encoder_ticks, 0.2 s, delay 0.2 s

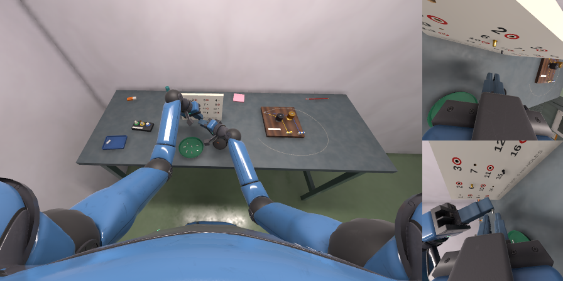R joints -17 14 86 43 -42 25, 648 68 106, 64 68 -36, 0 -47 -88, 14. L joints -4 34 76 25 -89 12, 688 80 109, 29 -45 -85, 0 -88 47, 4. Torso joints 695. Camera 101 2 759, 55 2 -83, 3 -100 0
1852,2211,3023,2537,1565,2336,14,2005,2431,2908,2335,1040,2187,4,695

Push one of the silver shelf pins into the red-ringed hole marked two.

1849,2227,2989,2549,1579,2319,14,2005,2431,2908,2335,1040,2187,0,695
